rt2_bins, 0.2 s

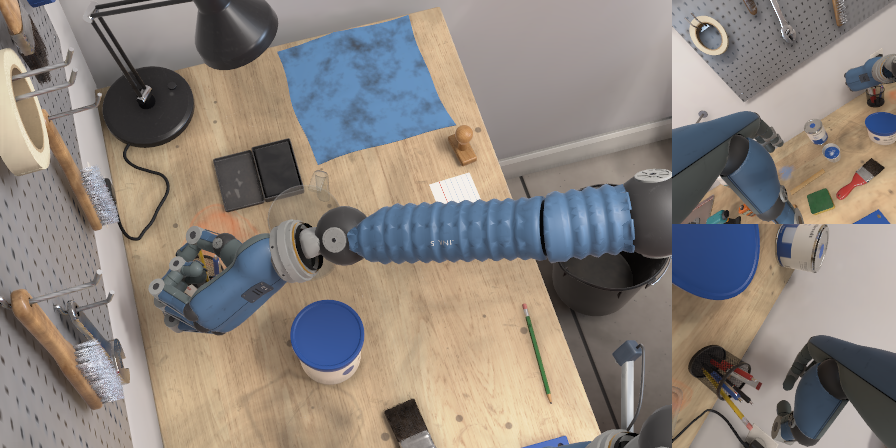R 1116 -505 198, 62 -71 -34, 67 70 -25, 10, tips 29 49 176, 32 101 179, 11 70 119, -18 65 106. L 773 11 383, 0 0 -100, -100 0 0, 154, tips 26 17 196, 37 -167 199, 7 -168 200, -22 -169 194. Camera 977 220 1713, -7 -43 -90, -97 25 -4

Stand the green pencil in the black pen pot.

0 127 128 131 128 128 128 238 128 128 128 128 128 128 128 128 128 128 128 128 128 128 128 128 128 128 0 128 128 128 128 128 128 128 128 128 128 128 128
